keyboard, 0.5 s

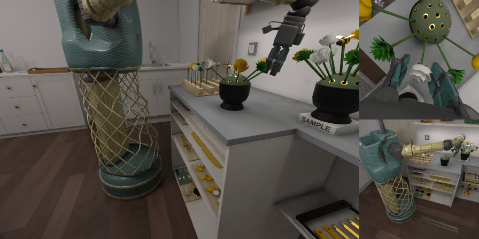R 362 71 660, -11 97 22, 63 -11 77, 53. Base. Camera 1146, 0 40 92, 100 1 0

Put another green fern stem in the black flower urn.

> a11 r53 w24 k2 e2 l1
